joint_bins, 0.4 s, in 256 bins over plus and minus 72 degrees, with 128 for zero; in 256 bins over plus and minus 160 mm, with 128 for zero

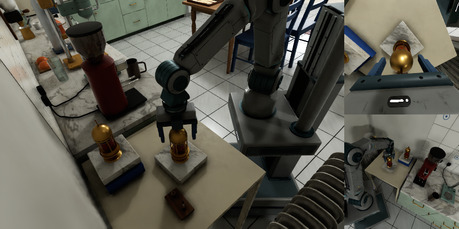R joints -55 16 -18 102 7 61 118, 420 303 941, 1 3 -100, -100 -10 -1, 90. Torso joints 390. Base. Camera 379 728 1441, 9 -73 -68, -100 -3 -9

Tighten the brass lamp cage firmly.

129 126 129 124 127 135 123 209 128 128 128 128
